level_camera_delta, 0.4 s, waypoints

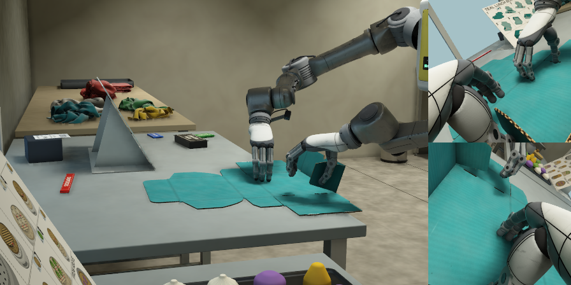R 148 386 1628, -1 100 -3, -5 -4 -100, 80, tips 11 3 134, 25 98 135, 6 100 135, -11 100 131. L 244 347 1456, -23 92 31, 92 31 -24, 61, tips 12 -11 134, 25 -88 136, 6 -89 135, -11 -89 131. Base. Camera 1182, 0 18 98, 100 0 0

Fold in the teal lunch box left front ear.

R502515503501499499501t500501500i500500500m501500501r500500500 L505499546503530486498t500497500i500499500m500500500r500499500 B500500500
